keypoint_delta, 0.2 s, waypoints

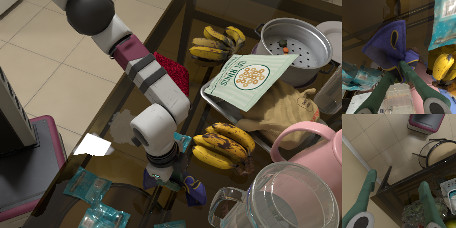R -501 479 -76, 0 100 0, 92 0 40, 100. L 80 678 262, 31 94 -14, 41 0 91, 2. Camera 1459, 8 83 56, 99 -10 0

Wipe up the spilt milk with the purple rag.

R500500500 L500500500513500528488500473
